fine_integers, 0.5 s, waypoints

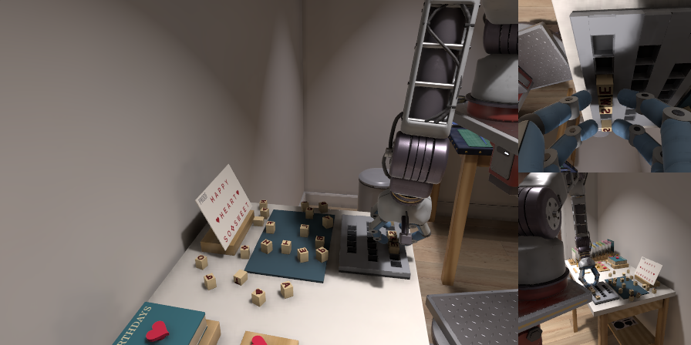R 521 217 54, -12 -48 -87, 96 -27 2, 27, tips 18 -21 146, 18 22 146, -18 16 145, -18 -16 145. Base. Camera 800 862 491, 0 -92 -40, -100 3 -6
52072,21732,5393,21992,16669,-5692,2679,1790,-2102,14604,1842,2177,14591,-1842,1566,14481,-1842,-1568,14496,0,0,0

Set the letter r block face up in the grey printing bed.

53932,18797,7265,25165,12177,-7315,2633,1786,-2194,14583,1842,2077,14691,-1842,1999,14609,-1842,-2001,14623,-19,9,-1
